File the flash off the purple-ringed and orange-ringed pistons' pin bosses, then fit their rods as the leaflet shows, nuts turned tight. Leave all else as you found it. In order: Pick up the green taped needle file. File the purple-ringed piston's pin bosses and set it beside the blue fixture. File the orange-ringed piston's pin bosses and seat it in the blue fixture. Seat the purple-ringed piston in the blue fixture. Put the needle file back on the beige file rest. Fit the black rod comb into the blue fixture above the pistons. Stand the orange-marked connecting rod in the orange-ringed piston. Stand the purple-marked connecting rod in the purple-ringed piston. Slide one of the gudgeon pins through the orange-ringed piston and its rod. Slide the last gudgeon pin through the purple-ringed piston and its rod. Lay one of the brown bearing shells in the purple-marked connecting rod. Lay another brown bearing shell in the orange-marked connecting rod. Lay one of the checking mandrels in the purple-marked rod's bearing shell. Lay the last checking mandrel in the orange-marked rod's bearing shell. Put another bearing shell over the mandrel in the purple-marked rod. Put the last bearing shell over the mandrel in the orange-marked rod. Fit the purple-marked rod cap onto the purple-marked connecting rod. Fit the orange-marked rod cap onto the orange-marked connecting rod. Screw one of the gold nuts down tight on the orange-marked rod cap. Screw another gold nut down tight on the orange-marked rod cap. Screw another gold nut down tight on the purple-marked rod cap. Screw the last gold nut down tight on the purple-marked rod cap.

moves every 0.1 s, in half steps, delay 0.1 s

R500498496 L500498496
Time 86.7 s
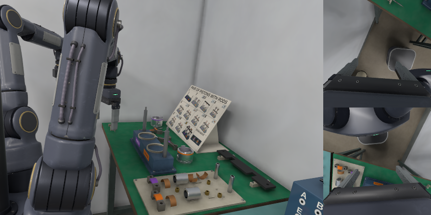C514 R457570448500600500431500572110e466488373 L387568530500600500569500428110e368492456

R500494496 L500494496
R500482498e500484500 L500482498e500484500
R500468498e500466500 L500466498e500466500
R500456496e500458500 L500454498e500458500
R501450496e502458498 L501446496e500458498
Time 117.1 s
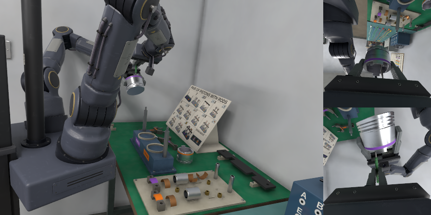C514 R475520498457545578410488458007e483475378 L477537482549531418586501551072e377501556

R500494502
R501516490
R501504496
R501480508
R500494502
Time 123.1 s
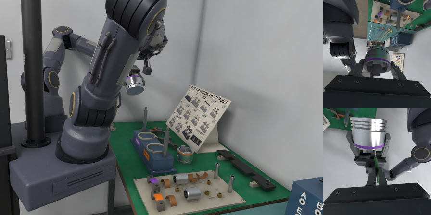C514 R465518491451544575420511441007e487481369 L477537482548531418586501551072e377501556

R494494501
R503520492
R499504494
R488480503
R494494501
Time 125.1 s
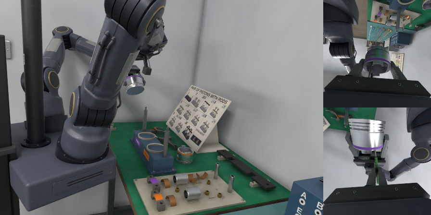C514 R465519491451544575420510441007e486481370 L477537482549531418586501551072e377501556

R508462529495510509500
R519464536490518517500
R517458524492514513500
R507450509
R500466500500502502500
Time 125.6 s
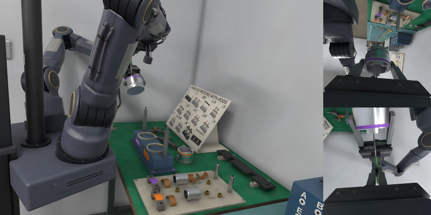C514 R468508498454545577414500449007e484476375 L477537482549531418586501551072e377501556

R498488498
hold
hold
R493512491503496496500
R486526484505492491500
R485530480505490491500
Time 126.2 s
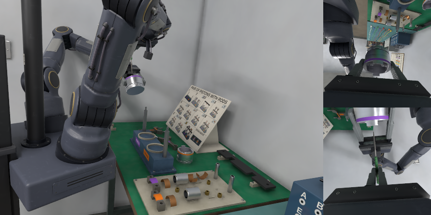C514 R468506497454544577414501448007e484476375 L477537482549531418586501551072e377501556

R488530481505490491500
R488528481505490491500
R488526483503492492500
R494532483
R500532482
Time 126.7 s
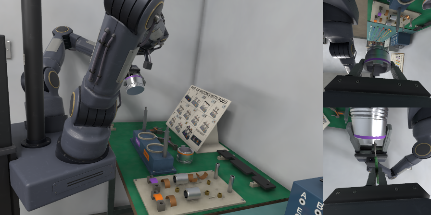C514 R465515493451545575420510441007e486479371 L477537482549531418586501551072e377501556

R495504491
R486478504
R496494500
R505520493
R500502496
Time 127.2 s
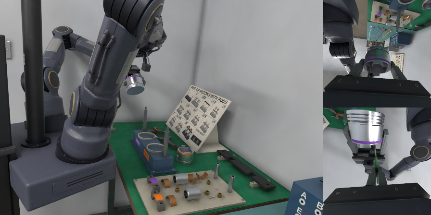C514 R464517491451545574420510441007e486480370 L477537482549531418586501551072e377501556

R490478503
R496494500
R505520493
R500504498
R491478505
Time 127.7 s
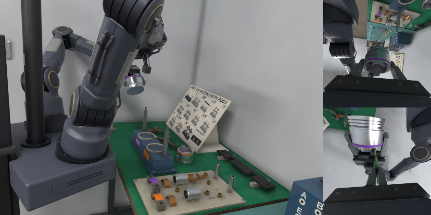C514 R464518491451545574420510441007e486481370 L477537482549531418586501551072e377501556

R496494500
R507520491
R506502499
R500474514500502502500
R508464529495510509500
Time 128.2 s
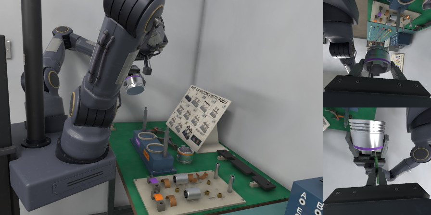C514 R465518491450545575420510441007e486480370 L477537482549531418586501551072e377501556

R519462536492516517500
R515456524494514513500
R507450509497508506500
R500466500
hold
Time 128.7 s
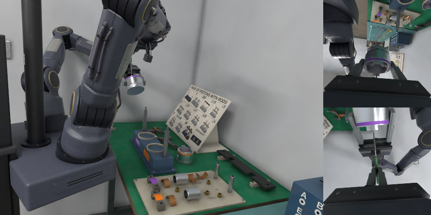C514 R468507498454544577414500449007e483476375 L477537482549531418586501551072e377501556

hold
hold
R493512491501496496500
R488526483503492492500e513512488
R487530479505490491500
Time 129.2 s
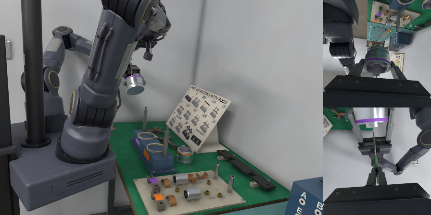C514 R467507497453544576415501447007e483476375 L477537482549531418586501551072e377501556

R487530479505490491500
R488528481505492491500
R488526483503494494500
R496530482501496496500
R500532482
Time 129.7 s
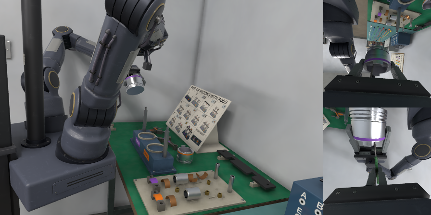C514 R465516492451545575420510441007e486480371 L477537482549531418586501551072e377501556

R493504493
R486480504
R496494500
R507518493
R500502496
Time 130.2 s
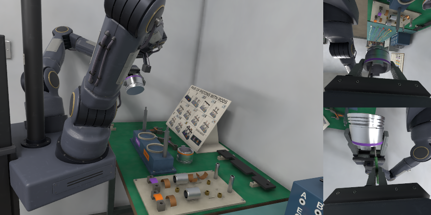C514 R464517491451545574420510441007e486481370 L477537482549531418586501551072e377501556

R490480503
R496496500
R505520493
R500502496
R490478503
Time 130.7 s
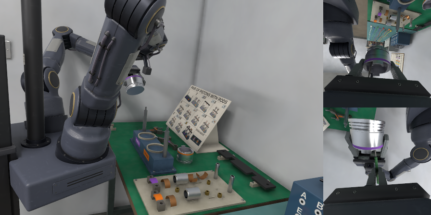C514 R465519490450545574420510441007e487481370 L477537482549531418586501551072e377501556

R496494500
R505520493
R500504496
R491478505
R496494500
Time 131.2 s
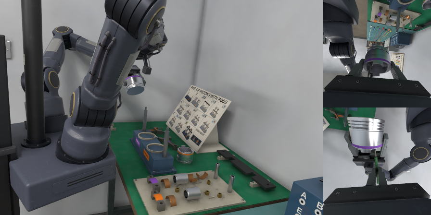C514 R464517491450545574420510441007e486481370 L477537482549531418586501551072e377501556

R505518493
R500502496
R490480503
R496494500
R507518493
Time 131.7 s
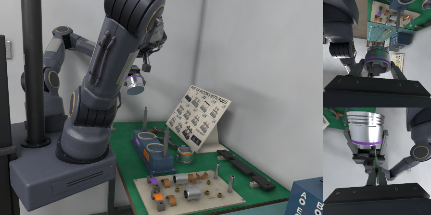C514 R464516491451545574420510441007e486481370 L477537482549531418586501551072e377501556

R506504499
R500474514500502502500
R508462529495510509500
R519462536490518517500
R517456526492514513500
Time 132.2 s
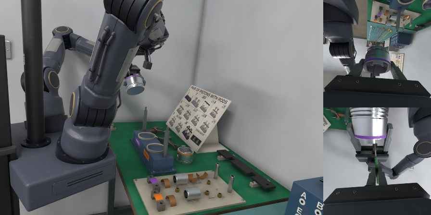C514 R466513495452545576417505445007e485478372 L477537482549531418586501551072e377501556

R507452509
R500466500500502502500
hold
hold
hold
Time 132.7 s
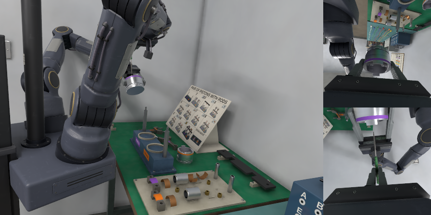C514 R468505498454544577414499449007e483476375 L477537482549531418586501551072e377501556

R493512491503496496500
R488526483505492491500
R485530480505492491500
R488530481505492491500
R488528483505492491500
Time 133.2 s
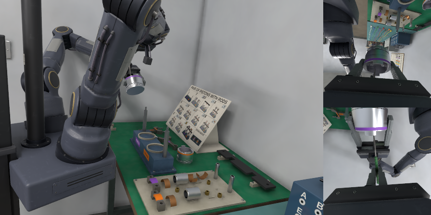C514 R466511495452544576417505445007e484478373 L477537482549531418586501551072e377501556

R490528483503492492500
R496532480
R500532482
R493504493
R486480504
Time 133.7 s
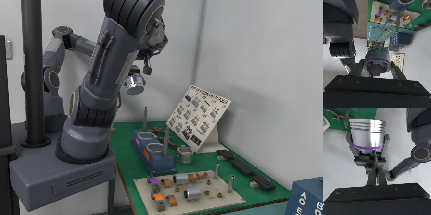C514 R465519490451545575420510441007e486481370 L477537482549531418586501551072e377501556

R496494500
R507518491
R500502496
R489480505
R496494500
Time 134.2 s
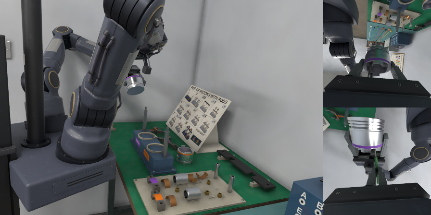C514 R464517491451545575420510441007e486481370 L477537482549531418586501551072e377501556

R507518491
R501502496
R491480505502500500500
R496496500
R505518493
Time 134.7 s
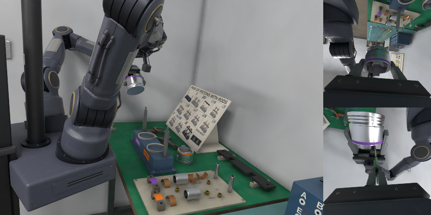C514 R464516491451545575420511441007e485480370 L477537482549531418586501551072e377501556

R500502496
R490480503
R496494500
R505518493
R500504496
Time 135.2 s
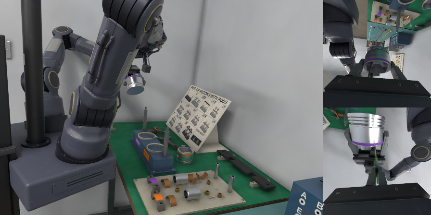C514 R464517491451545575420510441007e485480370 L477537482549531418586501551072e377501556

R490480503
R496494500
R505518493
R500504496
R490480503
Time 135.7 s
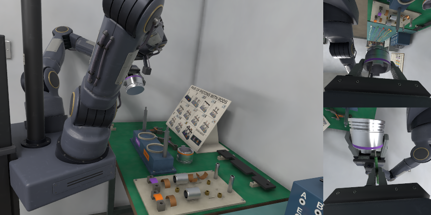C514 R465519490451544575420510441007e486481369 L477537482549531418586501551072e377501556

R496494500
R507518493
R501504496
R491480505
R494494501
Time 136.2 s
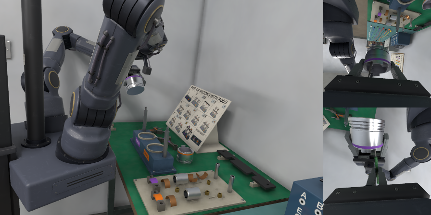C514 R464517491451544575420510441007e486481369 L477537482549531418586501551072e377501556

R505518493
R506504499
R500474514498502502500
R508462529493510509500
R521464536492516515500
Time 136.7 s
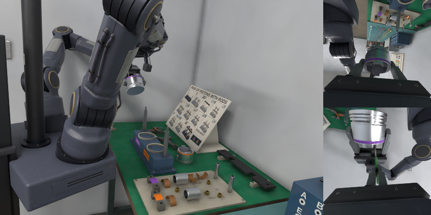C514 R465515493451545575419508442007e485479371 L477537482549531418586501551072e377501556

R517456526494514513500
R505450509497506506500
R500466500500502502500
hold
R498498498
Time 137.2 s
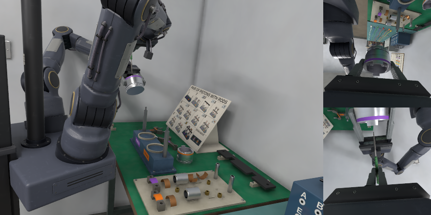C514 R468505498454544577414500449007e483476375 L477537482549531418586501551072e377501556

hold
R496502497500500498500
R490518487495494489500
R483536478489490479500
R481542474487488477500
R483540474489490479500
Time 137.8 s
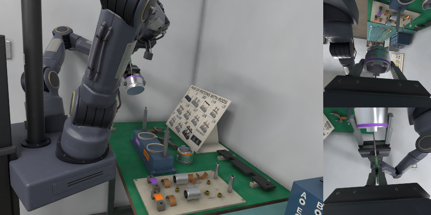C514 R466509495455551573416505445007e482476375 L477537482549531418586501551072e377501556

R491540477494494487500
R498536480
R493506491
R486480502
R494494499
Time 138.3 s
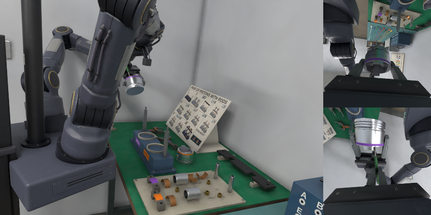C514 R465518491457559569420511441007e482477372 L477537482548531418586501551072e377501556

R503518492e508504497
R497504494
R488482501
R494494499
R503518494
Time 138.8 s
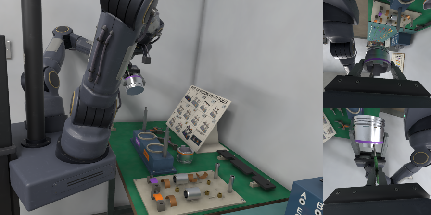C514 R464516491457559569420511441007e483477373 L477537482548531418586501551072e377501557

R500504496
R488480503
R494496499
R503518492
R499504494
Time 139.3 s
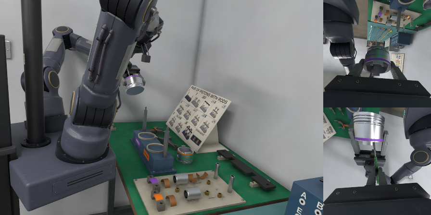C514 R464516491457559569420511441007e483477373 L477537482548531418586501551072e377501557

R488482501
R494496499
R503518494
R498504496
R488480501
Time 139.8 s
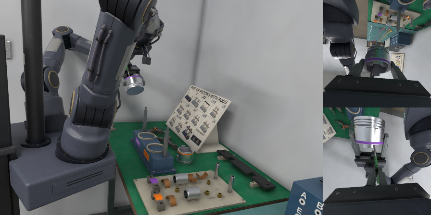C514 R465518491457559569420511441007e483477373 L477537482548531418586501551072e377501557

R494494499
R503518492
R500506496
R490482503
R494494499
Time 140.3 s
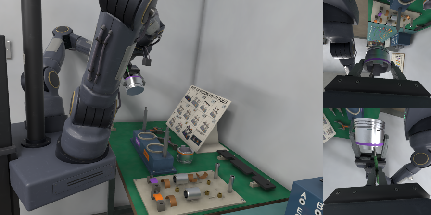C514 R465518491457559569420511441007e483477373 L477537482548531418586501551072e377501557

R503518492498500502500
R504504498
R498476512497502504500
R505464528493510511500
R521462536490518517500
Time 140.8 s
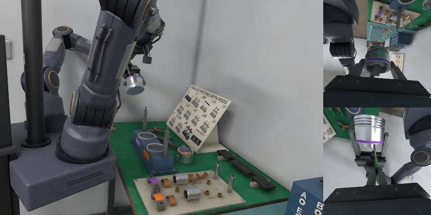C514 R465516492457559568420509441007e482476374 L477537482549531418586501551072e377501557

R517456526494514513500
R507450511499506506500
R500466500500502502500
hold
hold
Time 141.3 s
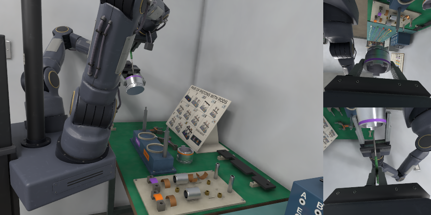C514 R468505498458559569414499449007e480472380 L477537482549531418586501551072e377501557

hold
R495482507497504504500 L496520502506502503500
R493468511494510513500 L493546509513504506500
R502480498487522528500 L490572515521504509500
R512498480479532541500 L488590520528506511500
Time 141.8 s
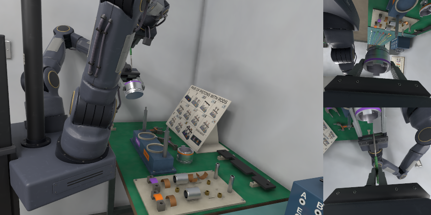C514 R467501499458558569412491454007e480471381 L476544484546537420587500550072e378500556

R518506469476536547500 L486602520530508512500e532490494
R520510467476536547500 L487606522530508514500e539492493
R520512469476536547500 L485606524532508516500e545490490
R520510469474536550500 L485606524532508514500
R518510469474536550500 L485604524532506514500
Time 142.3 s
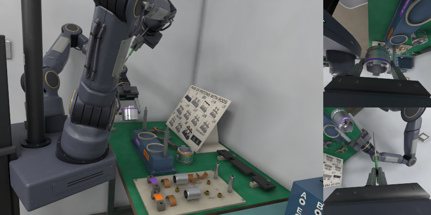C514 R473504492456555571417445492007e479474375 L473573490534564431590499543072e388497554

R518512469474536548500 L485604524532506514500
R520510467474536550500e491510479 L485604526532508514500
R518510469474534550500 L485596524530506512500
R518510469474534550500 L488584518523504509500
R520510469474534548500 L491562509513504506500
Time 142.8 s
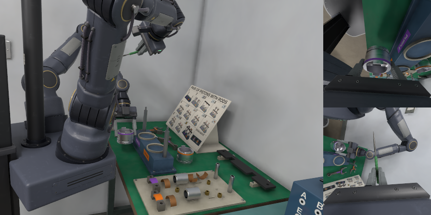C514 R479507484455552572455417533007e476477369 L469601496521584450593499537072e406496550

R518510469474534550500 L495532505
R519512471474534550500 L498508502
R519512471472532550500
R519510471474532550500
R519510471474532550500
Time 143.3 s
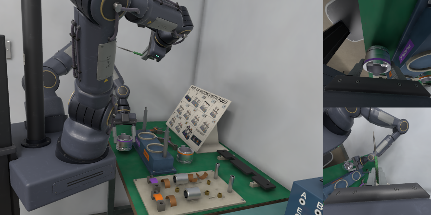C514 R485510476454550574510421560007e470477366 L469608497518586453594500535072e412499549

R518510469472532552500
R520510469472530550500
R520510469474530550500e488498503
R518510469474530552500
R518510469472530552500
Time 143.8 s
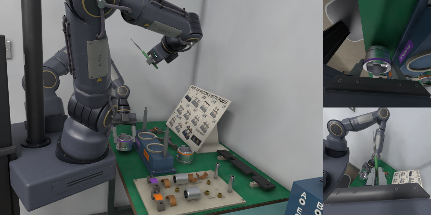C514 R491513468453546575561455565007e465476367 L469608498518586453593500535072e412499549

R517510474474528548500
R517510476477526543500
R512506480484520532500
R506502487488512520500
R501500494493506509500
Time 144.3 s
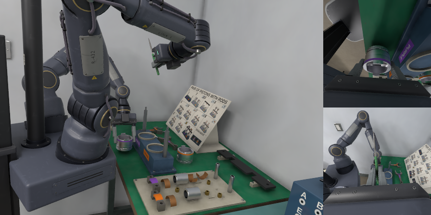C514 R496516461453544577585497553007e462474370 L469608497518586453593500535072e412499549

hold
hold
L498514500502498500500
L498528500
L498526498
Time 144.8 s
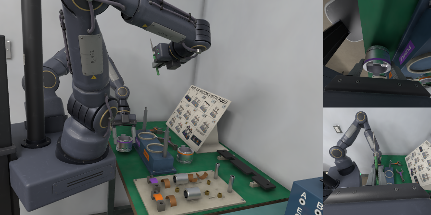C514 R496516461454544577586500552007e462474370 L469610498518587454593500536072e413499549

L498514500e505518509
L496506500e499510508
hold
L498498498
hold
L498498500500500500519
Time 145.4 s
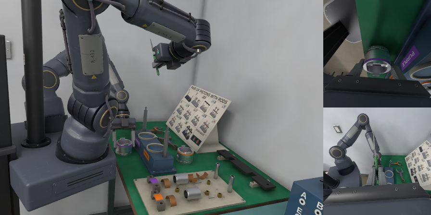C514 R496516461453544577585500552007e462474370 L469613497518587454593500536072e415503550

hold
hold
hold
hold
hold
L500494498
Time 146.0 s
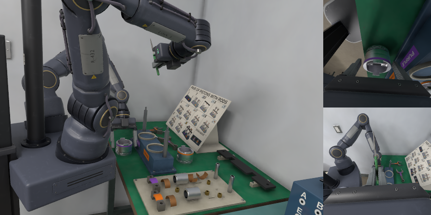C514 R496516461453544577585500552007e462474370 L469613498518587454593500536091e415502550

L500468498
L502438498
L514418498500502500500
L530416496
L550416496500504500500
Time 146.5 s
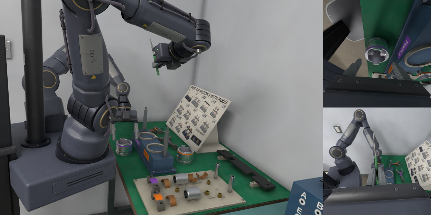C514 R496516461453544577585500552007e462474370 L470602497518587454593500536091e410495547

L568424493
L584444492500504500500e538506485
L595466488500506500500
L599484490
L601494489500504498500
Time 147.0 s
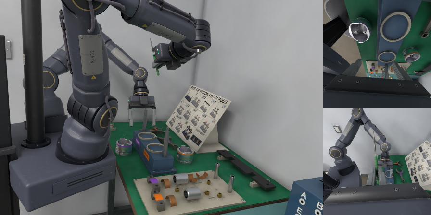C514 R496516461454544577586500552007e462474370 L490585496516587453595500532091e417493542

L603498489500504498500
L603502489500504500500
L600510491500504500500
L598522492500504498500
L590542493500504498500
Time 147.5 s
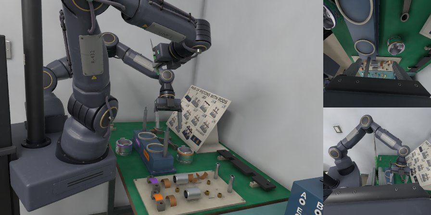C514 R496516461454544577586500552007e462474370 L519585493513587452596501528091e439506534

L578560492
L556564495500502498500
L532556498
L512532500
hold
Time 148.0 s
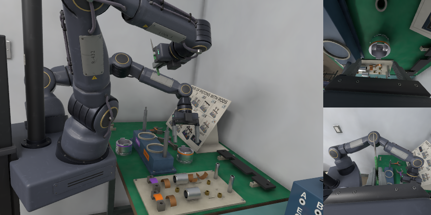C514 R496516461454544577586500552007e462474370 L537599492512586451597501525091e455526524

hold
hold
R496500500 L498520502
L499540504502500498500e501528508
L497548504
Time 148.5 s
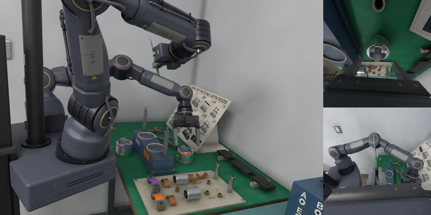C514 R496516461453544577585500552007e462474370 L538602492513586451597500525091e456528523

L496542502
L498534500
L498522498
L498510500
hold
